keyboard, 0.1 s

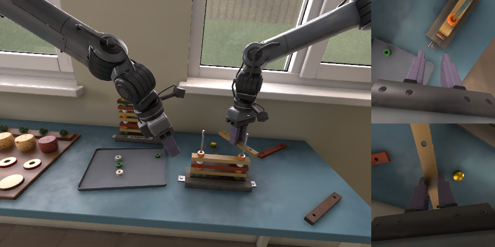R 205 350 591, -1 100 0, -83 -1 -55, 21. L -19 305 454, 40 90 17, 39 0 -92, 30. Base. Camera 429, 3 45 89, 100 -6 0

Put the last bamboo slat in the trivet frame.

R> a6 r12 s9 q4 x21 L> a24 f4 s3
